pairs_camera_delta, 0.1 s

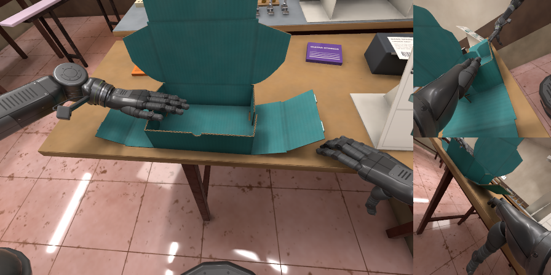R 313 99 461, -16 29 94, -58 -80 15, 96, tips 15 -36 107, 21 130 107, 4 130 108, -13 131 104, -31 125 84. L -137 -26 543, 48 66 59, -88 31 37, 29, tips 51 -105 75, 27 -144 97, 4 -154 102, -18 -145 98, -39 -122 87. Base. Head 21 41. Camera 1202, -8 -59 -80

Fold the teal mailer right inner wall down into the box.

R: position x=-43 y=-8 z=+6 rotation rx=+0.1 ry=+0.2 rz=+0.0 thumb thumb_x=+0 thumb_y=+0 thumb_z=+0 index index_x=+0 index_y=+0 index_z=-1 middle middle_x=+0 middle_y=+0 middle_z=+0 ring ring_x=+0 ring_y=+0 ring_z=+1 little little_x=+0 little_y=-1 little_z=+1 | L: position x=+0 y=+3 z=+3 rotation rx=-0.5 ry=-0.1 rz=+0.2 grip=+1 thumb thumb_x=+0 thumb_y=+0 thumb_z=+1 index index_x=+0 index_y=+1 index_z=+1 middle middle_x=+0 middle_y=+1 middle_z=+0 ring ring_x=+0 ring_y=+0 ring_z=+0 little little_x=+0 little_y=-1 little_z=-2 | base forward=+0 left=+0 turn_left=+0.0 | head pan=-0.1 tilt=+0.0
